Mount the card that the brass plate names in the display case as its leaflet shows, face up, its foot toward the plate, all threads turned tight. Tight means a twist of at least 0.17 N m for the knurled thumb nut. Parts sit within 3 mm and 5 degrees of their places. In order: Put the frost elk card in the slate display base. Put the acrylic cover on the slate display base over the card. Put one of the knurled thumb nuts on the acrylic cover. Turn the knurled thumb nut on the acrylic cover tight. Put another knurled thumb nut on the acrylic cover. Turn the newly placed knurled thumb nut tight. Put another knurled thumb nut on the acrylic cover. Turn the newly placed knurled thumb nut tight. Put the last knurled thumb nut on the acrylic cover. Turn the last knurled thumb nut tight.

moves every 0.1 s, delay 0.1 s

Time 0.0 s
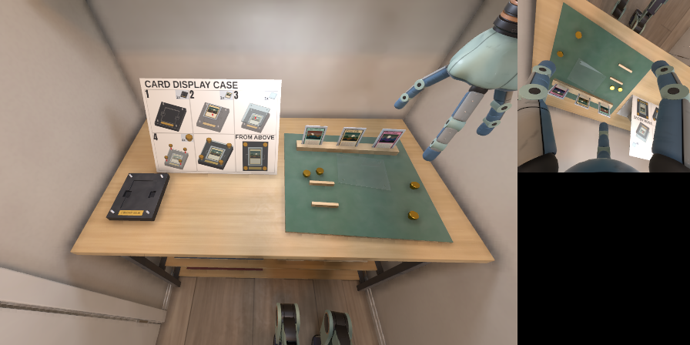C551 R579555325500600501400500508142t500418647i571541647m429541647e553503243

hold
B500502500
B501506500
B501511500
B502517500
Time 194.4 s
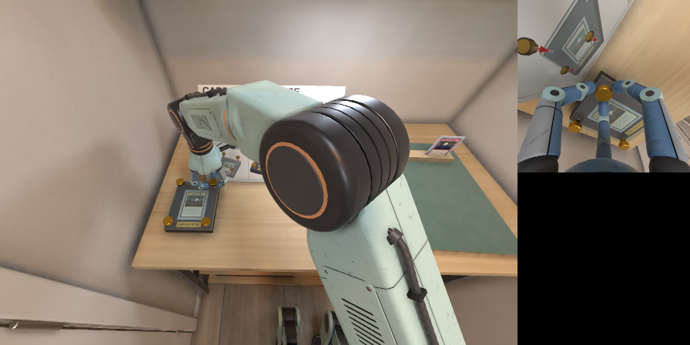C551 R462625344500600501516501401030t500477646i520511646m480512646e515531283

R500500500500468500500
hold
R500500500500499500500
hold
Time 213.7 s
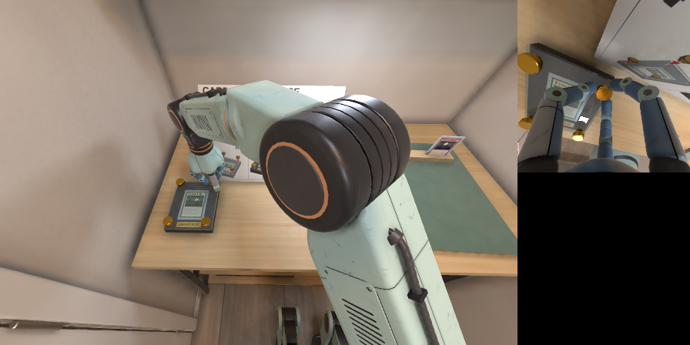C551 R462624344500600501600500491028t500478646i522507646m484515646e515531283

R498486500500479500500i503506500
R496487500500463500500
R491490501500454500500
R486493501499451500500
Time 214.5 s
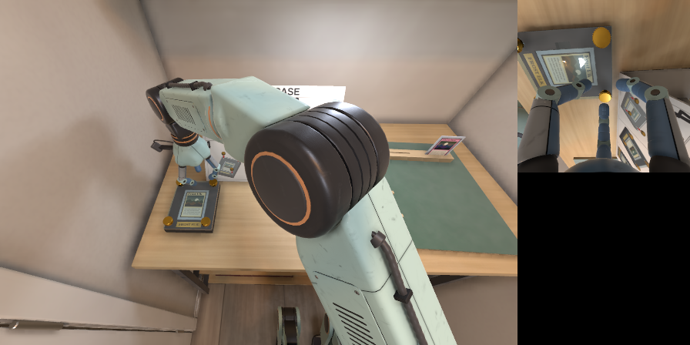C551 R453617344500600501549499587042t500471646i526515646m475515646e511533282

R483500500499450500500
R483500500500450500500
R484501501500451500500
R484501501499451500500
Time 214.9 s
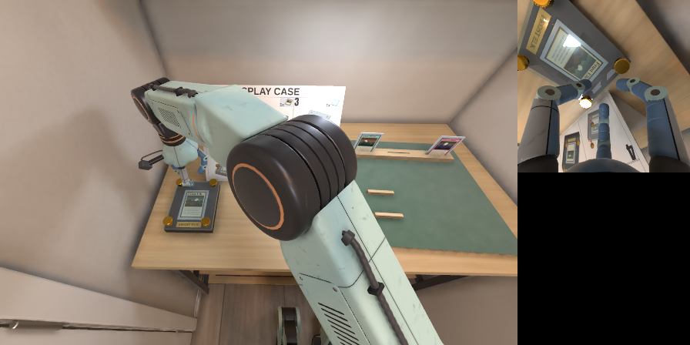C551 R446617345500600501475499597042t500471646i526515646m475515646e507537283

R483501501499450500500
R484503500500451500500
R485504500500453500500m500499500
R488503500500460500500
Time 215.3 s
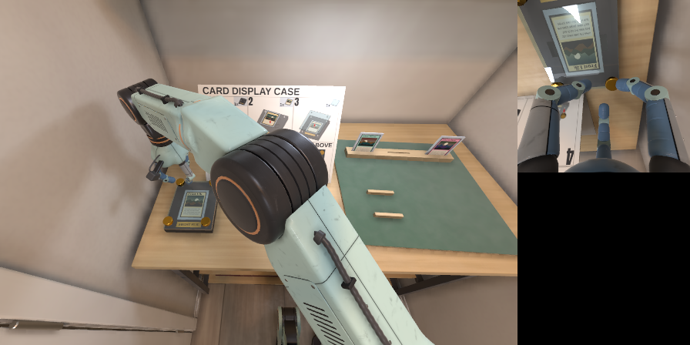C551 R439618345500600500416500554042t500471646i526515646m475515646e501543285

R491503500500471500500
R495502500500482500500
R498502500500492500500
hold
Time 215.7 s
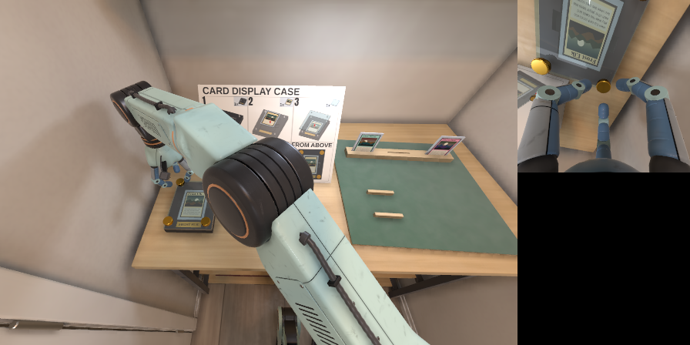C551 R436619345500600501402500518042t500471646i526515646m475514646e498547285

hold
R500505500
R501511500
R501514501
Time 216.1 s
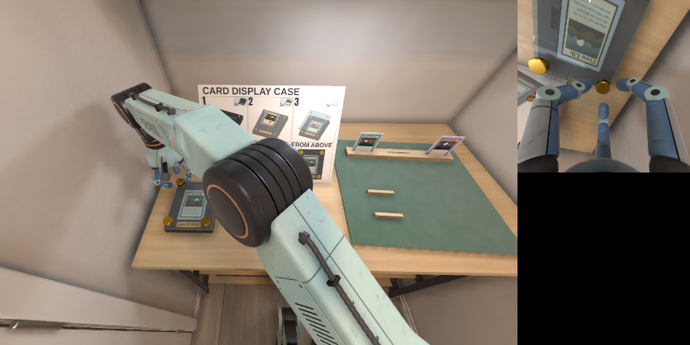C551 R436621345500600501402500518042t500471646i526515646m475514646e498547285

R501512501
R501507500
hold
R500500500
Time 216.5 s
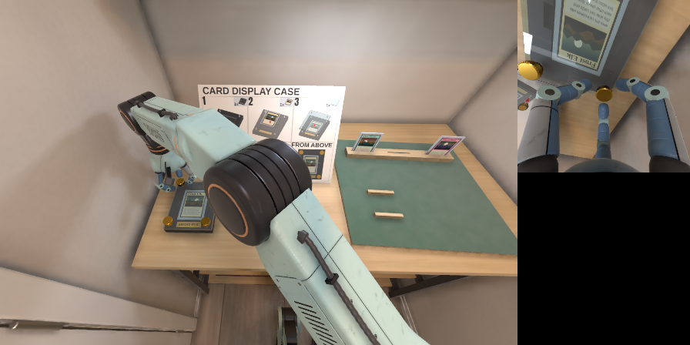C551 R436625345500600501402500518042t500471646i526515646m475514646e498548286

hold
Rt500505500i495497500m504498500
Rt500511500i490494500m509495500
Rt500511500i490494500m509495500
Rt500511500i489494500m510495500
Rt500504500i495498500m504498500
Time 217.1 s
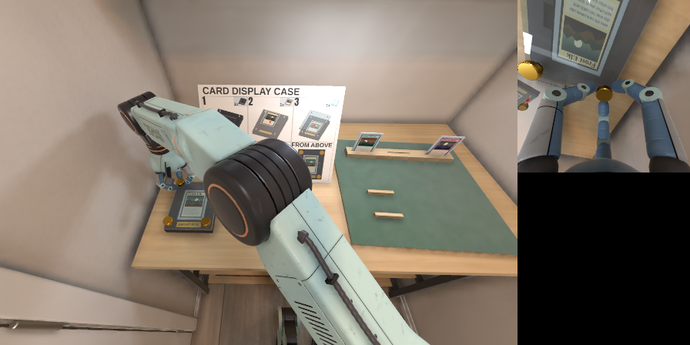C551 R436625345500600501402500518026t500480646i518510647m481511646e498548286

Rt500501500i498499499m501500500
Rt500509495i487493492m511494494
Rt500518490i477487485m521488486
Rt500523486i471483478m528484480
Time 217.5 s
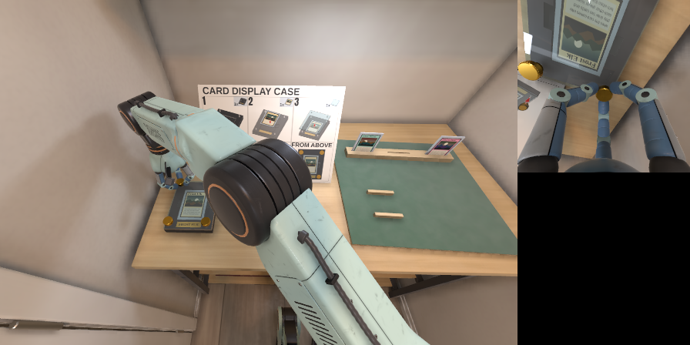C551 R436625345500600501402500518020t500483646i516509647m484509646e498548286

R499500501500505501500t500522487i472483479
R499499501500511501500t500519490i475485483m524487485
R499499501500517500500t500520489i473485482m525486484
R499499501500522500500t500522487i471486480m525485482
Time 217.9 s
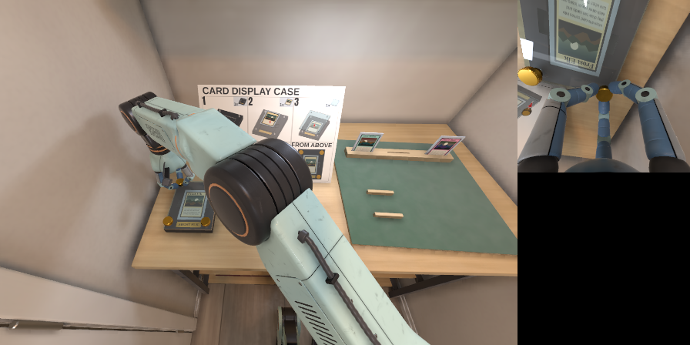C551 R436625345500600500404499529018t500484646i517507646m486509645e498548286

R498499500500524500500i469487480m523484483
R498499500500525501500i468489480m522482483
R498499500501525501500
R498499501501523500500i467493480m519479483
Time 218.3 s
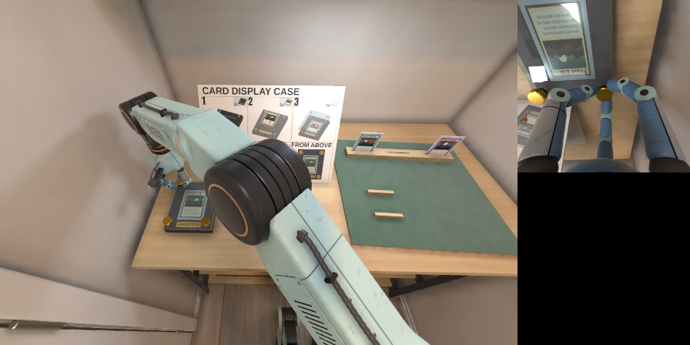C551 R436625345499600500420500560018t500483646i518503646m489512645e498548286

R498499501500518500500i466495480m518477483
R498499501500512501500i466497480m517475483
R498499501501509501500
R500500500500497500500t501522487i465499480m516474483
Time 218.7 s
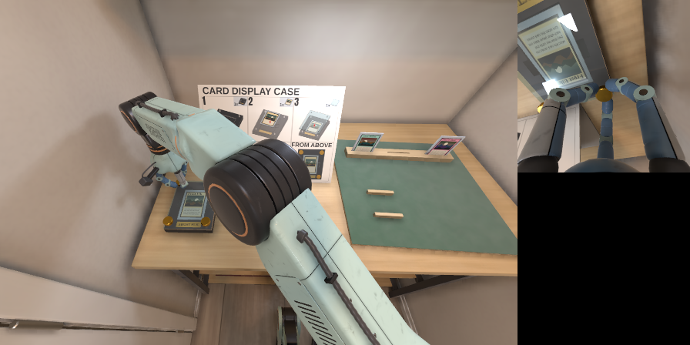C551 R436625345499600500436499577018t500483646i518501646m490513645e498548286

Rt501522487m516473483
Rt501522487i465499480m516472482
hold
Rt501522488i466499481m516471482
Rt501513494i480495490m513485491
R500499501t500501500i498500500m501498500
Rt500498500i501501500m498501500
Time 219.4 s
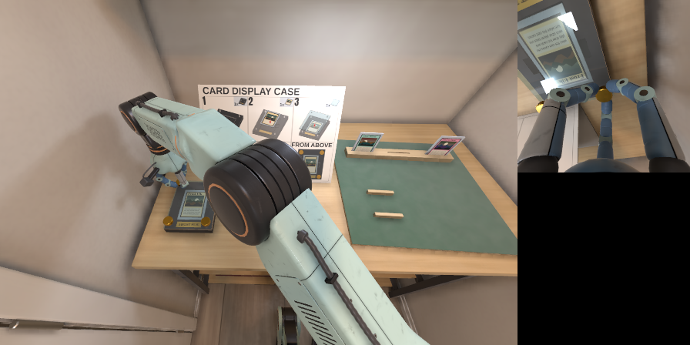C551 R436625345500600500432500573018t500483646i517503646m488513645e498548286

R500499501t500496500i502503500m496502500
R500496500t500491499i507508499m491503500
R500490500t500489500i508510500m489502501
R505486493500499500500t500493500i506509500m491500501
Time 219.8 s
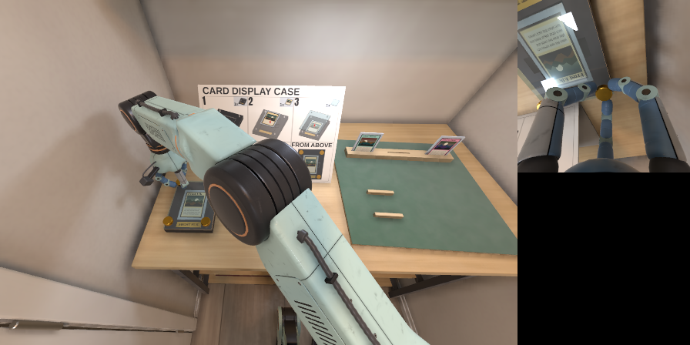C551 R436624345500600500433500574027t500478646i521505646m485515645e498548286

R515486479500497500500i502505501
R525489466500497499500m497499500
R532493459500497499500i499501500
R533498457500496500500
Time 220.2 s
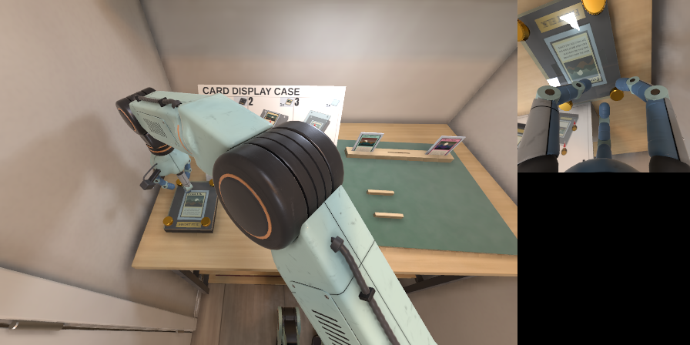C551 R442619337500600501430500572042t500471646i526514647m476515646e505535280

R534500456500496500500
R532502459499497499500
R526507466499498499500
R517513477499498500500
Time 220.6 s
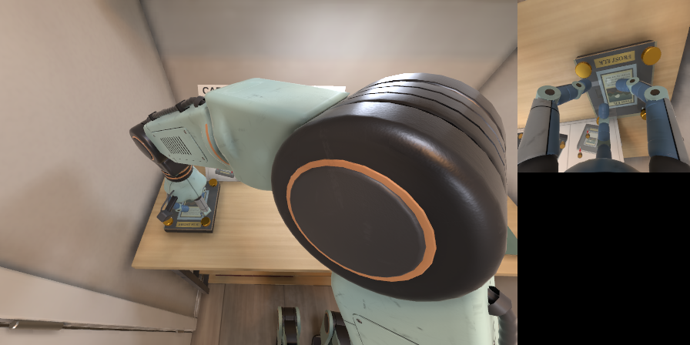C551 R457619318500600501427499568042t500471646i525514646m475515646e518519269

R508516490
R502513498
R500507500
R500502500
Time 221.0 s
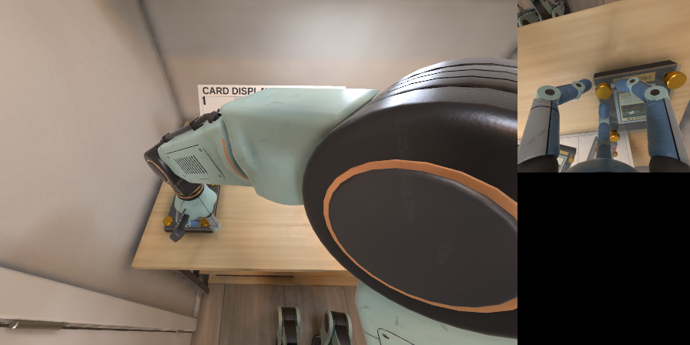C551 R461625312500600501426499567042t500471646i525514646m475515646e521517267

hold
hold
Rt500510500i491495500m508495500
Rt500511500i490495500m509494500
Rt500511500i490495500m510494500
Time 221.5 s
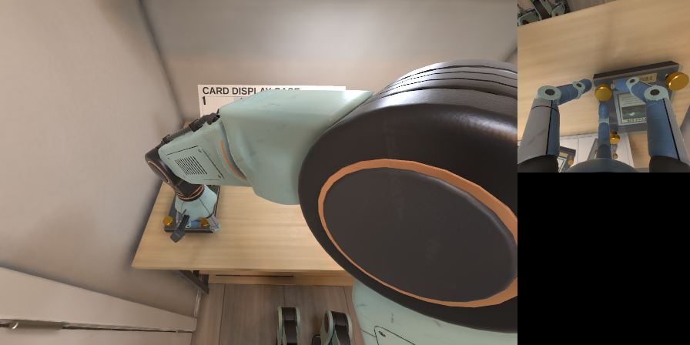C551 R461625312500600501426499567039t500473646i524513646m476514646e520517267

Rt500503500i496498500m505497500
Rt500505497i494496496m505497496
Rt500513492i483490489m514492490
Rt500521488i474485482m523487483
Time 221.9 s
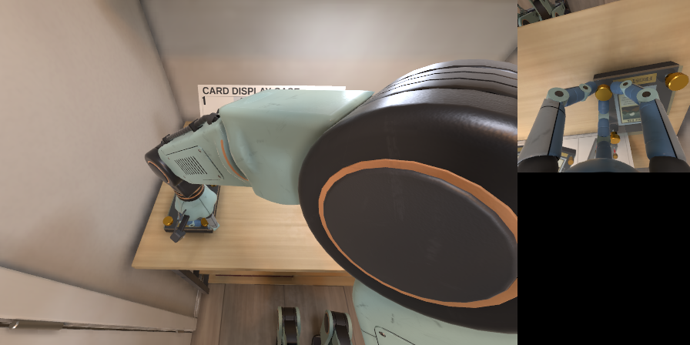C551 R461625312500600501426499567022t500480647i517510647m485509646e520517267

Rt500521488i475485482
R500499501500503500500t500516492i482488488m516491490
R500499501500508500500t500513493i484489490m513492492
R500499500500514500500t500516492i481488488m515490491
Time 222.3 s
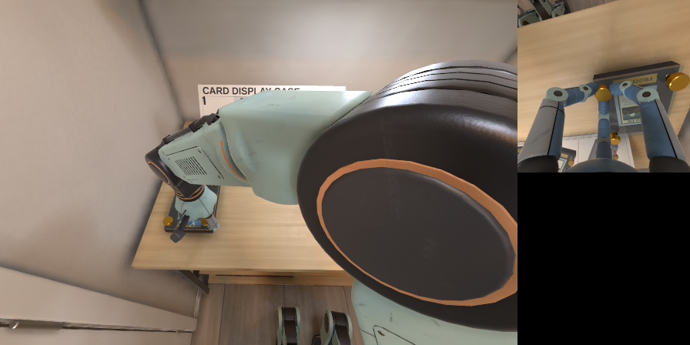C551 R461625312500600500427500568019t500482645i515509645m486508644e520517268

R500499500500521500500t500518490i478487485m518488488
R500499500500524500500t500516492i480489488m514490491
R499499500500526500500t500518490i476489485m515487489
R499499500501524500500t500520489i472489483m516485488
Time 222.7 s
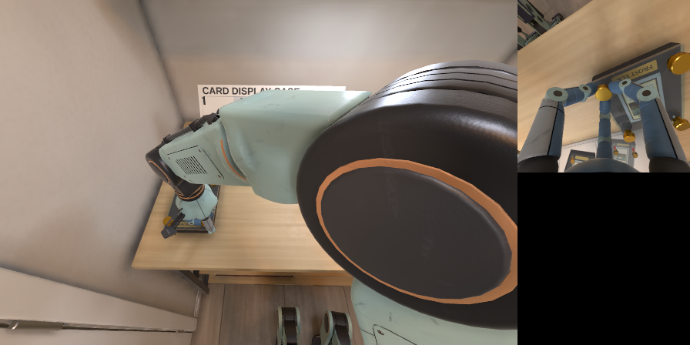C551 R461625312500600500449500586019t500481645i518506645m489510644e520517268

R499499500501517500500i472491483m515483488
R499499500500511500500i472493483m515482487
R499499501500509500500m514480487
R500499501500509500500
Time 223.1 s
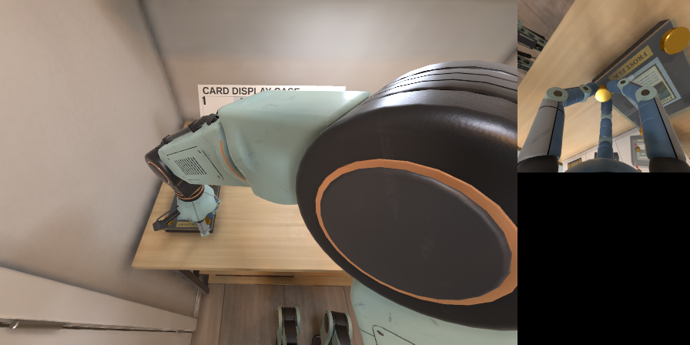C551 R461626312500600500473500596018t500482645i517504645m490512644e520517268

R500500500500500500500i472495484m513479487
hold
Ri471496484m513477487
hold
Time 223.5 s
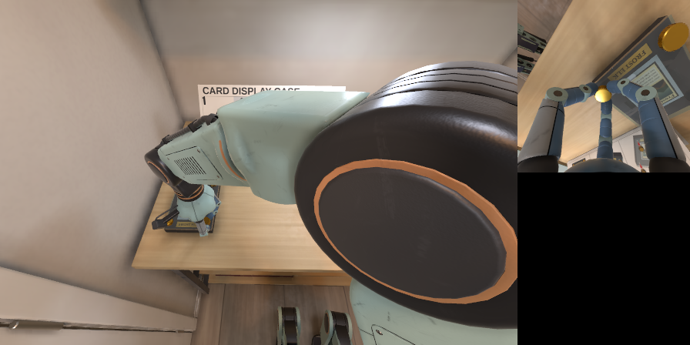C551 R461626312501600500476500597018t500482645i517504645m489511644e520517268

Rt501520489i471497484m512476487
Ri472495484m513478487
Rt500510496i487496494m508491495
R500499500t500499500i501500500m501500500
R500496500t500498500i502501500m498501500
R500492500t500496500i503503500m496501500
R500482500t500488500i510509500m487505500
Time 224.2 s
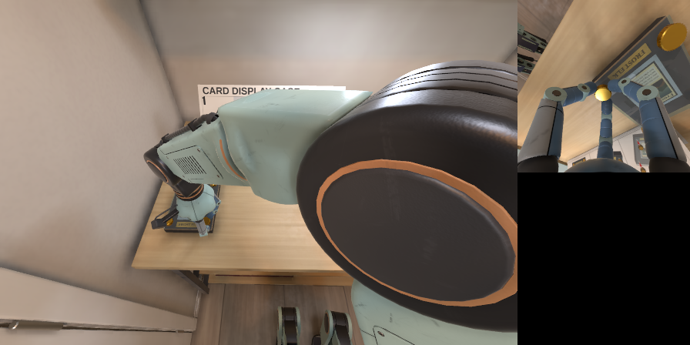C551 R461624312500600500476500597023t500479646i519505645m487513645e520517267

R500471499t500475500i519515501m476510501
R499465493t500481501i516513501m479508502
R499461486i510509501
R499464480
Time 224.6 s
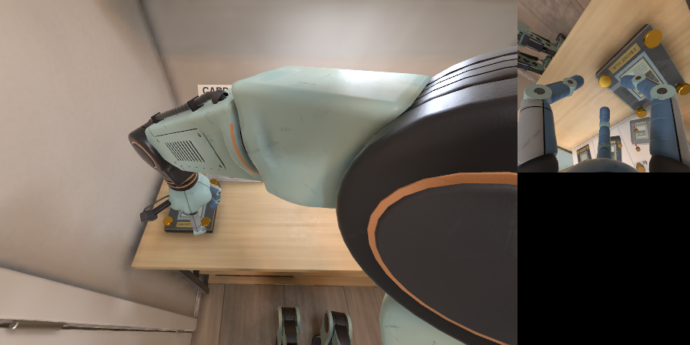C551 R461611310500600500476500597065t500458646i535518646m467521646e524514263

R498469476
R498478479i501501500m499500500
R499487486
R500494493
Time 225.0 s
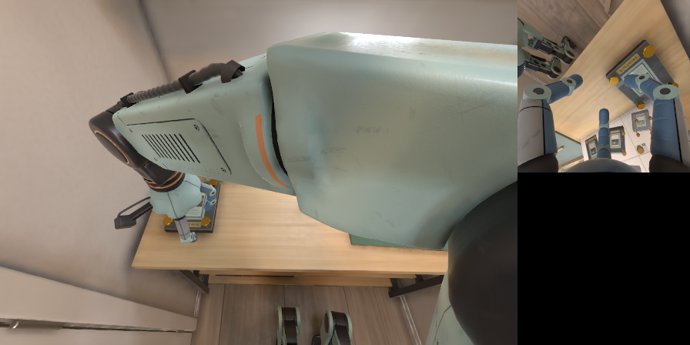C551 R461599301500600500476500597069t500457647i537521647m464522646e529509257

hold
R500499500
hold
R500500500
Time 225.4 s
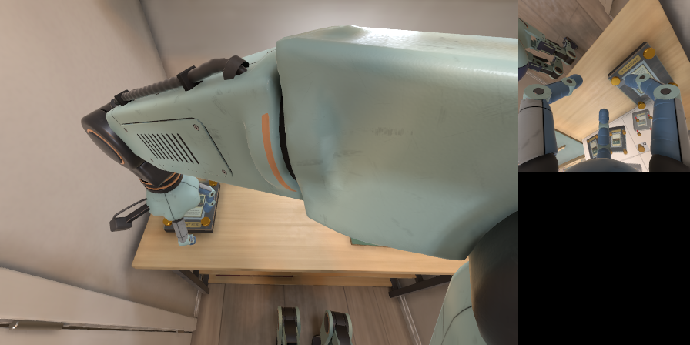C551 R461598300500600500476500597070t500457647i537521646m463521646e530509256

hold
hold
hold
hold
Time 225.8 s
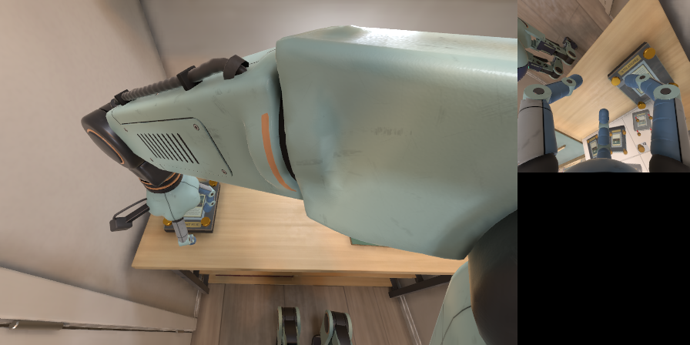C551 R461598299500600500476500597070t500457647i537521646m463521646e530509256

hold
